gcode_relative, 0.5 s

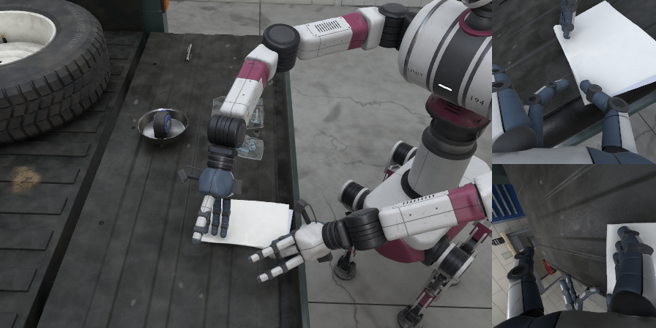R 875 -171 67, 59 36 -73, -62 -37 -69, 126, tips 0 -76 145, 23 73 147, 0 74 147, -23 74 147. L 766 -62 21, 38 -70 -61, -92 -24 -30, 18, tips 0 19 145, 23 -101 130, 0 -17 146, -23 -103 129. Camera 1270 353 882, -51 -53 -68, -73 69 2

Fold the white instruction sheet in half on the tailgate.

T1 G91 G1 X-0.1 Y0.7 Z-2.7 A-0.2 B0.1 C-0.1 S126.1
T1 M100 (index) 0.0 1.1 -0.7
T2 G91 G1 X-0.1 Y-0.6 Z15.2 A0.0 B0.0 C0.0 S20.6
T2 M100 (thumb) 0.0 -2.3 0.6
